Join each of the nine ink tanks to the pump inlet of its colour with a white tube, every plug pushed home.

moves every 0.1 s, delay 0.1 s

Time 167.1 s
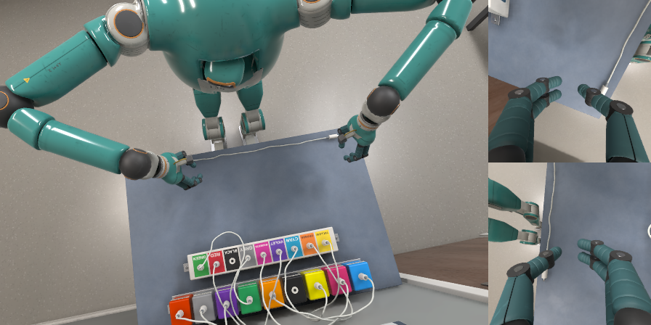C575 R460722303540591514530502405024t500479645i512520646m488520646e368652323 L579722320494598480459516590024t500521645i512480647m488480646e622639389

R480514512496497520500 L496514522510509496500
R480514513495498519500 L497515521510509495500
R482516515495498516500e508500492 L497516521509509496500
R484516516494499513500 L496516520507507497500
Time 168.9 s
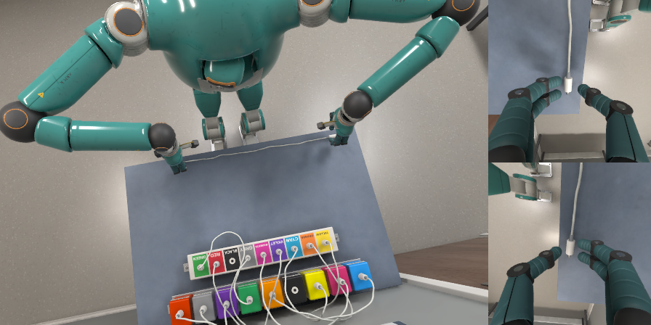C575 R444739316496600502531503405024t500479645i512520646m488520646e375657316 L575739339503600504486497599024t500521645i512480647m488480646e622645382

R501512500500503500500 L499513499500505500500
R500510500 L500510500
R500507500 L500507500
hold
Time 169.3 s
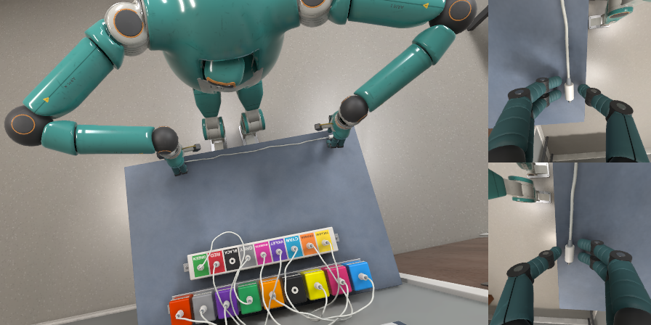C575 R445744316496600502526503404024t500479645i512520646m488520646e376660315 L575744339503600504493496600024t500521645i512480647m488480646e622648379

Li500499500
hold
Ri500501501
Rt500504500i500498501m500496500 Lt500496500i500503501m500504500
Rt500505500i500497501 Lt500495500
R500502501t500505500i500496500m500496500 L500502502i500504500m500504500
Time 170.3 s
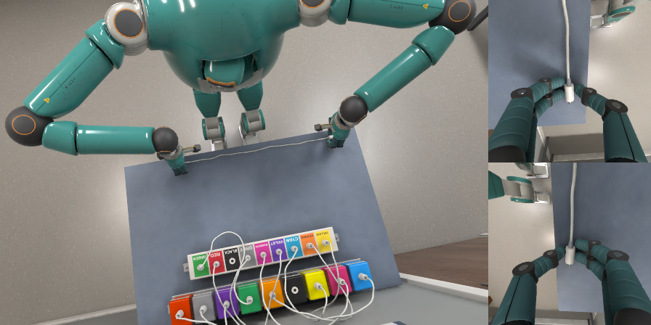C575 R445745316496600501526502404012t500486646i512516646m488515647e376660315 L575745339503600503493497600012t500514645i512485646m488485646e622648379

Rt500499500i500496501 Lt500501500i500504500m500499500
Ri500496501 Lt500499500i500499501m500501500
Ri500495500 Lt500492497i500503499m500505498
Ri500494500 Lt500485493i500508497m500510496
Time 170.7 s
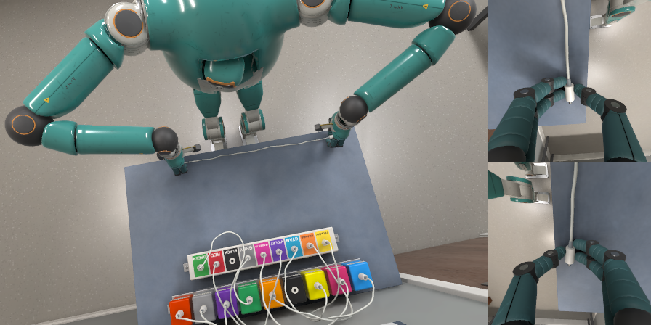C575 R445745316496600501526502404011t500486646i512513647m488515647e376660315 L575745339503600503493497600011t500515646i512487646m488486647e622648379

Rt500502500i500499500m500499500 Lt500481491i500512495m500515494
Rt500509497i500495498m500494498 Li500513495
Rt500515493i500491496m500489496
Rt500518490i500486494m500486494 Lt500484492
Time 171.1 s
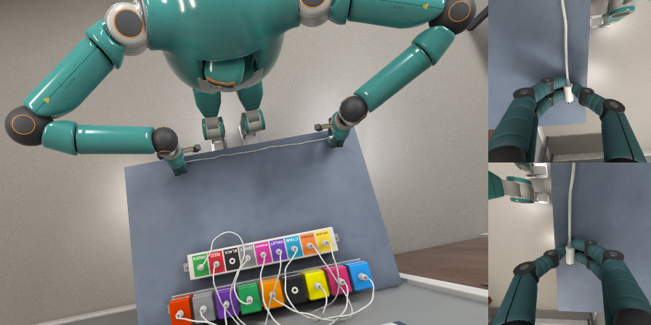C575 R445745316496600501526502404009t500487646i512512646m488515646e376660315 L575745339503600503493497600007t500511645i512487646m488486646e622648379

R499502501t500518491 Li500512495
R500499500t500517492 L499498499
R501494497 L499493496
R503489492500500498500 L499487490500500502500
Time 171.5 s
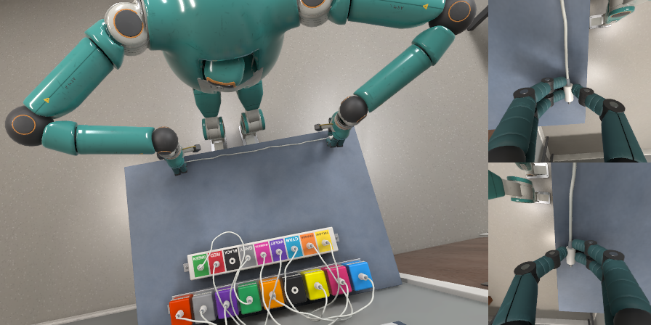C575 R445745316496600502526503404006t500489645i512511646m488514646e376660315 L575745339503600504493496600007t500511645i512488646m488486646e622648379

R504486489501500495500 L500483485499499504500
R506484487502501492500 L498478479499498508500
R506482485503501489500 L495473475499497511500
R507481484503502485500 L493471473497496513500
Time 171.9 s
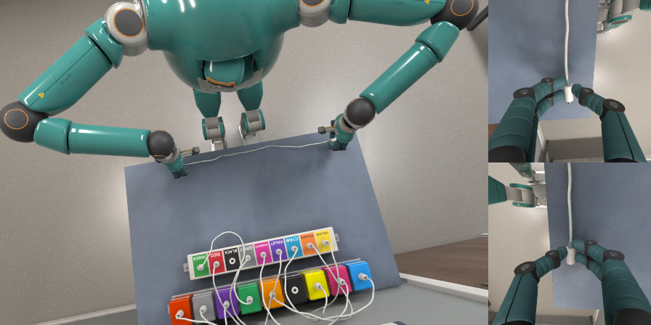C575 R447739312502600504526503403007t500489645i512511646m488514646e374657317 L575738333497600503492497600007t500511645i512488646m488486646e622645380

R507481485502502482500 L493471474496496515500
R507481485501503481500 L492472474495495515500
R507480485501504481500 L492472474494495515500
R508481485500504482500 L491472474493495515500
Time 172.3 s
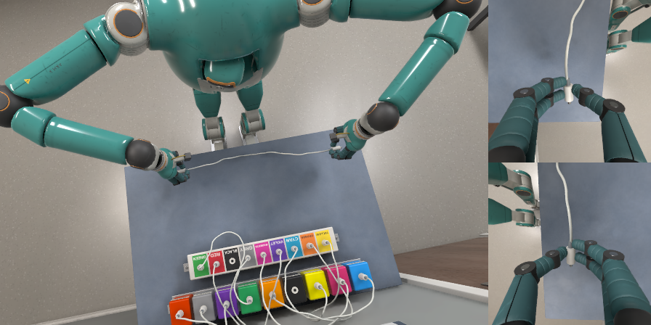C575 R450731305527596507523500403007t500489645i512511646m488514646e367652325 L571725321476597497486500599007t500511645i512488646m488486646e622642383

R508481486500505482500 L491472474492494514500
R508482486500506482500 L490474474492493513500
R508481486499507482500 L490474474491493513500
R509482485499508483500 L489476473490494513500e498496499
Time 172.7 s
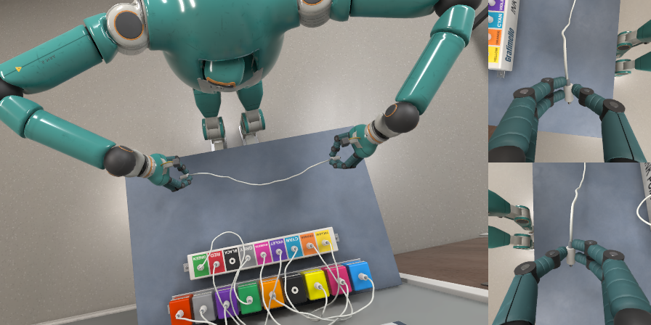C575 R454722299552586504516496401006t500489645i512511646m488514646e362649332 L567713310458589484477507597007t500511645i512488646m488486646e622641384

R510484485499508483500 L489478472490494513500
R510486484499509483500 L488479470490493512500
R511487483498510484500e496501505 L488481469490493511500
R512489481498511485500e499505501 L488484468490493511500
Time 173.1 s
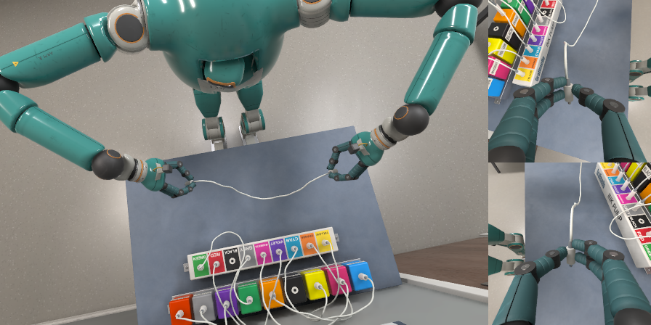C575 R459715293571570496502492400006t500489645i512511646m488514646e359650336 L562703297445577467466516593007t500511645i512488646m488486646e621640384

R512491481498511485500e500509499 L488486467489493511500
R513494480498512485500 L488487465489492511500
R514499481498513486500 L487492465490492511500
R514498480497514487500 L487490464489491511500
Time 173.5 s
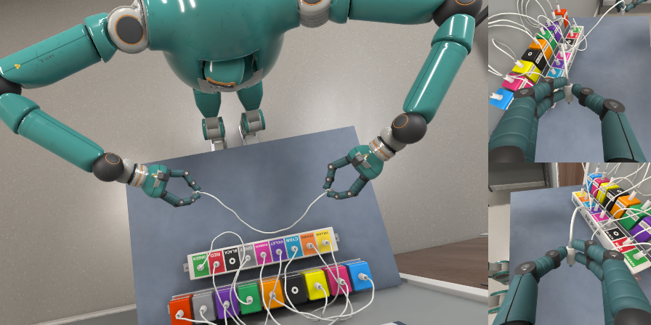C575 R465711284583552481484491402006t500489645i512511646m488514646e359653335 L556696282438561450453523585007t500511645i512488646m488487646e621643378

R514500480497514488500 L487493465489491510500
R514503480497515489500 L486495465489491510500
R513505479496515489500 L486496464490491510500
R514506479496516490500 L487497463490490510500
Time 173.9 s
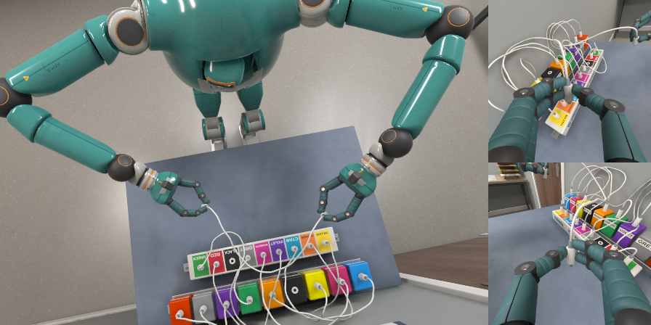C575 R471710275585536462462492408006t500489645i512511646m488514646e361660332 L550692267438542434439527575007t500511645i512488646m488487646e619650370

R513508480496516491500 L486498463490489509500
R514507480495517492500 L486499463491489509500
R513509480495517493500 L486500463492488509500
R513509480495517494500 L486503464493487509500e480517470
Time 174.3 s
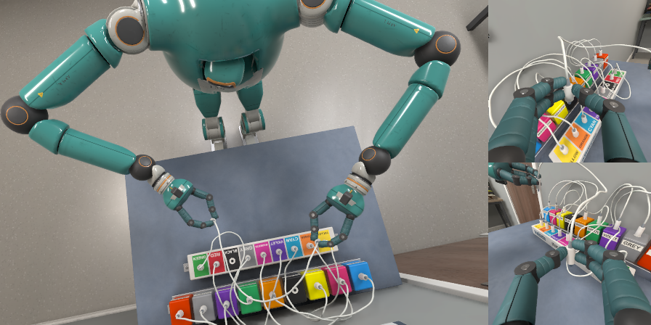C575 R477713266578521441441494420006t500489645i512511646m488514646e367669324 L545691250444523420425527560007t500511645i512488646m488486646e614657358

R513509480495518495500 L486502463493487509500e477518470
R514510480494518496500 L486506463495486508500e473518469
R514509479494518497500 L485506464495486508500e469516469
R512510479494518498500 L486514466496485507500e466520471
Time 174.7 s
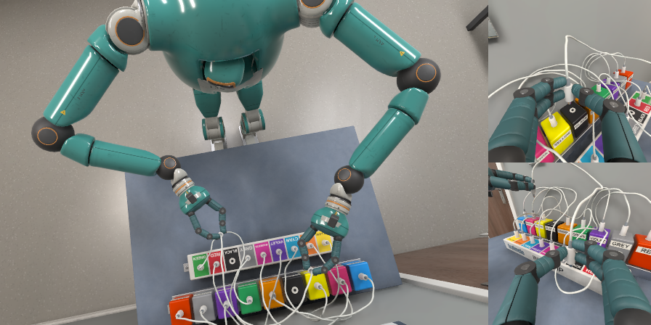C575 R483716257561510422422494438006t500489645i512511646m488514646e379681317 L539692234459508409412521542007t500511645i512488646m488486646e604665345

R512510479494518499500 L488519470497485507500
R511511479495516500500 L491529481499486506500
R509511480496514500500 L495533490500488504500
R507511482498510501500 L498530496500491503500
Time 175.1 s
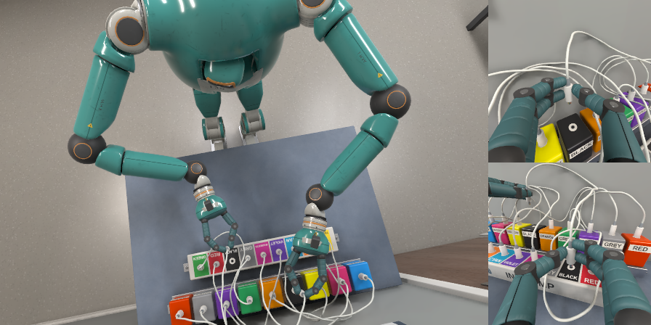C575 R488721247540502408409491460006t500489645i512511646m488514646e394694313 L535700221478501402403513522007t500511645i512488646m488486646e590675335

R506510485499507501500 L499524499500494502500
R504506488 L499517501
R502505493 L500510500
R501502496 L500505500
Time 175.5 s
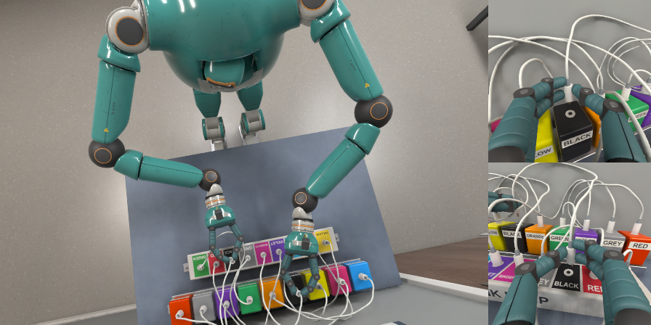C575 R490724240529500404405490471006t500489645i512511646m488514646e404699312 L534710220487501401401510513007t500511645i512488646m488486646e584683333

R500501499
hold
L500500500
hold
R500502500500500499500
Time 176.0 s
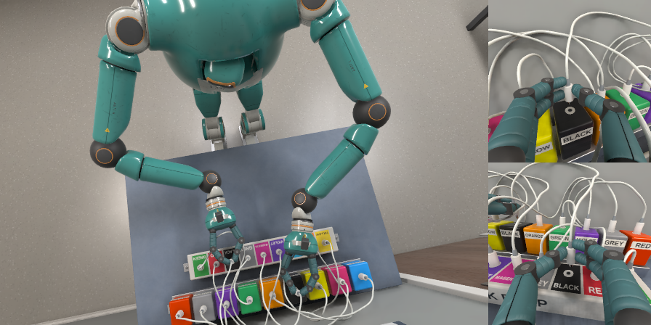C575 R490725240529500404405490471006t500489645i512511646m488514646e404699312 L534712220487501401401510513007t500511645i512488646m488486646e584684333

R501504500500500498500 L500501500
R501506500500500497500 L499504501
R501508500501500496500 L499507501500499499500
R500507500501500496500 L500507500499499498500
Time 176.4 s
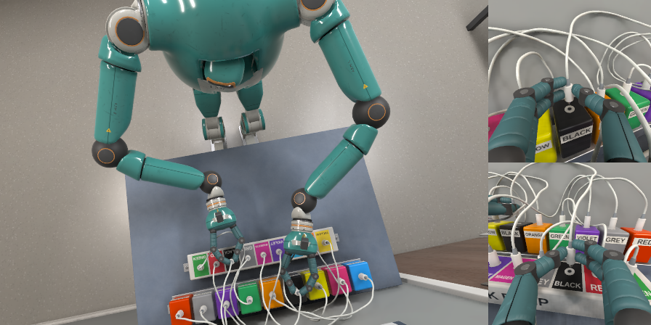C575 R491727239529499404405493471006t500489645i512511646m488514646e405701312 L534713221487501401401510513007t500511645i512488646m488486646e584684334

R500505500 L500505500499500498500e498500498
R500504499500500499500 L499505500
R500504500 L500504500
R500504500 L500505500
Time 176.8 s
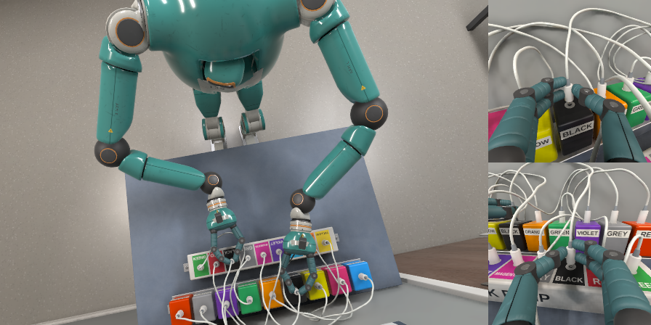C575 R491729239529499404404496471006t500489645i512511646m488514646e405703313 L534715221488500401402513512007t500511645i512488646m488486646e583685333

R500506500 L500506500
R500509500501500500500 L500508500501500500500
R500511500 L500510501
hold
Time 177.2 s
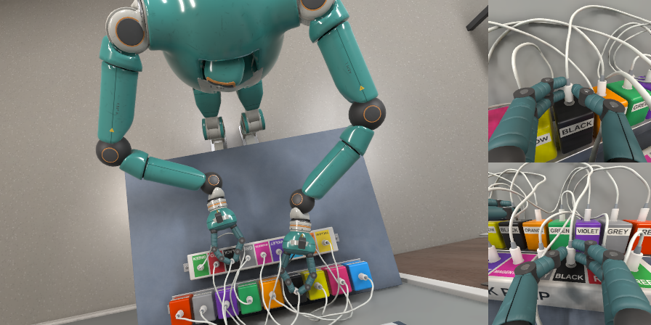C575 R491730240529499404404496471007t500489645i512511646m488514646e406704314 L534716221488500401402513512007t500511645i512488646m488486646e582686333

L500508500
L500508499502500500500
hold
hold
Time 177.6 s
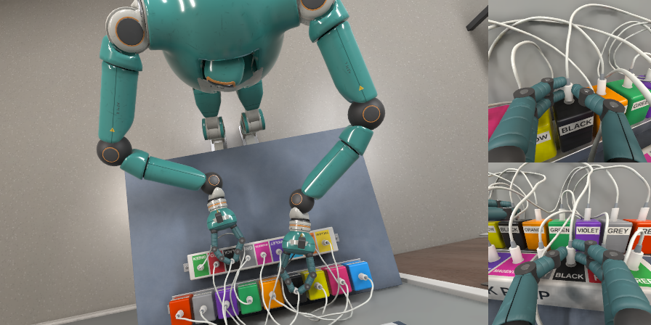C575 R491731240529498404404496471006t500489645i512511646m488514646e406704314 L534717221488500401402513512007t500511644i512488646m488486647e582687333

R499509500t500519490i500484493m500484494 L501508500t500481490i500514494m500517493
R499510500502500501500t500521489i500482492m500483493 L501510500t500480489i500516493m500518492
R500512500503500501500m500482493 L500511500t500479489m500519492
R500510500 L501513500503500500500
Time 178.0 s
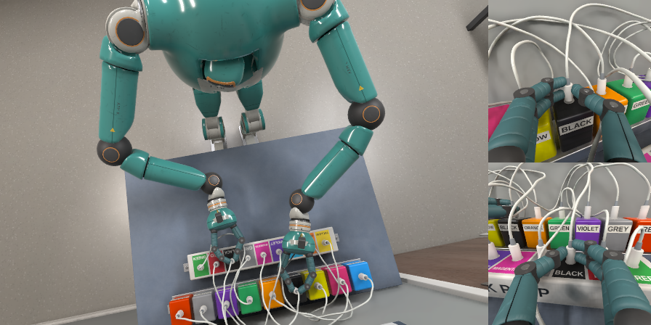C575 R491732240529499404404496471006t500489645i512511646m488514646e406705314 L534717221488500401402513512006t500510644i512488646m488486646e582687333

R500512500t500521488 L501514500
R499514501503500501500 L501513500
R499514501 L500514500
R499513500 L500513500
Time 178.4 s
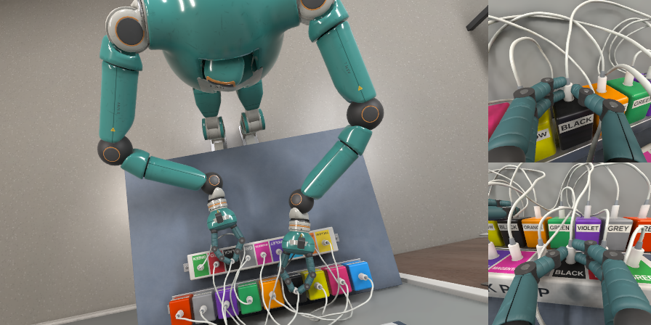C575 R491732240529499404404496471006t500490644i512511646m488514646e407705314 L534718221488501401401513512006t500510644i512488646m488486647e581687333

R500508500502499500500 L501507500501501500500
R500503500501499500500e498497499 L501502500500501500500
R500502499500500500500 L500501500
R500502500
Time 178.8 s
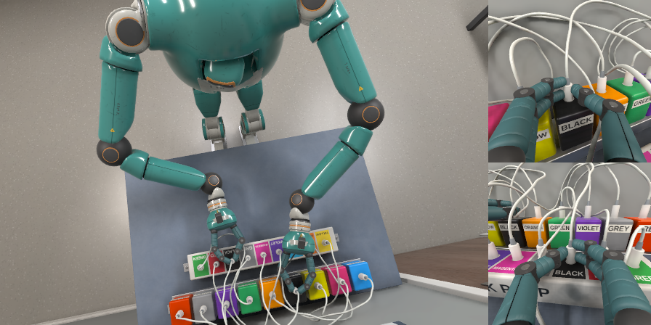C575 R491732240530499404405496470006t500490644i512511646m488514646e406704314 L534718221488500401402513512006t500510644i512488646m488486647e582687333

hold
hold
R500501500t500518491i500484493m500484493 Lt500482491i500514494m500517493
Rt500507496i500494497m500493497 L500501500t500493496i500506497m500508496
Rt500494500i500505499m500502499 Lt500506500i500496500m500498499
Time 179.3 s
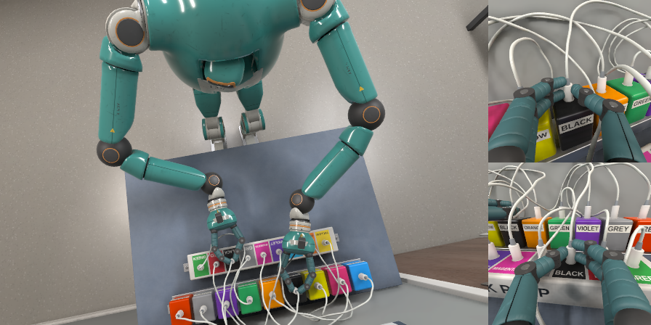C575 R491732240529499404404496471006t500490644i512511646m488514646e406704314 L534718221488501401402513512006t500510644i512488646m488486647e582687333

R500500500t500490501i500509500m500506500 Lt500511501i500493501m500494500
R499500503t500489502i500509501m500506501 L501500503t500511501i500492501m500494500
R498499508t500493501m500505501 L501499508i500495501m500495501
R495498514t500498500i500502500m500502500 L503498515t500502500m500498500
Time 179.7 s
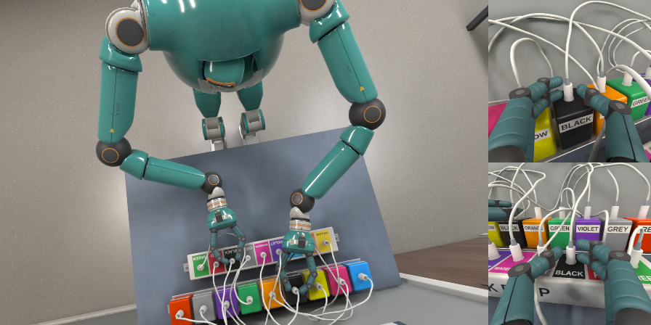C575 R490731240529499404404496471022t500480645i512519646m488519647e406704314 L534718222487501401402513513022t500521645i512481647m488481646e582687334

R494495520 L503496521
R493489524e485497503 L504489525t500499500e521489509
R492482528e483494502 L503482529
R491473533e481491503 L503473534
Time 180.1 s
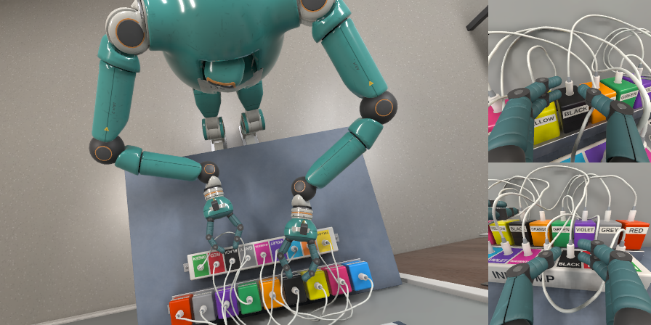C575 R488728249529499404404497471024t500479645i512520646m488520646e401704316 L535714231488500401402513512024t500521645i512480647m488480646e589685337

R491468536 L502468537
R492468533500500500500 L500468534
R494474528 L497475528
R497480520 L496480519
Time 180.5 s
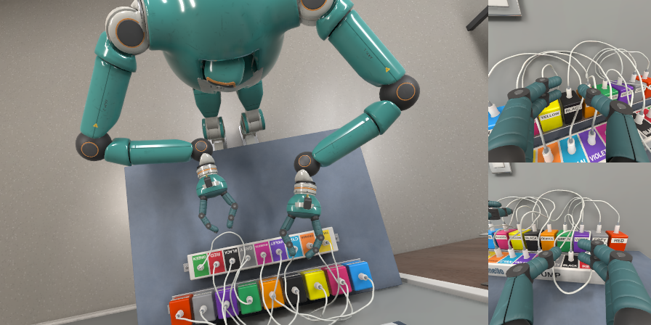C575 R484714264529500404404497471024t500479645i512520646m488520646e393700317 L535700246487500401402513512024t500521645i512480647m488480646e600676343

R498487513 L497487512
R499494506 L499494506
hold
hold
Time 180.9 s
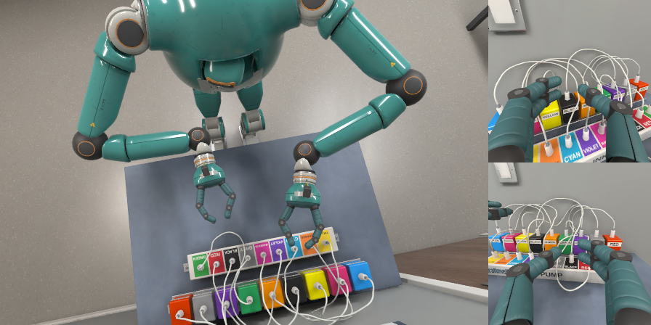C575 R483709268529499404404497471024t500479645i512520646m488520646e391699318 L535695250487500401402512512024t500521645i512480647m488480646e603673345

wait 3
R501501501
L500501500
hold
hold
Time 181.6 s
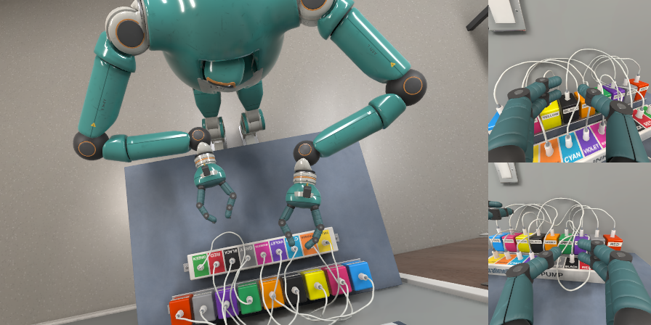C575 R483709269529499404404497471024t500479645i512520646m488520646e392700318 L535696250487500401402512512024t500521645i512480647m488480646e603673345

hold
hold
hold
hold
